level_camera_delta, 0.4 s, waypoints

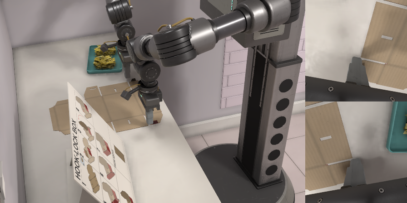R -130 960 1557, -1 100 4, -29 -4 96, 0. L -37 959 1248, 1 100 -4, -29 4 96, 0. Base. Camera 991, -2 58 82, 100 3 0

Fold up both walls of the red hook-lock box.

R445504488507500502501 L448504480493500497500 B500500500
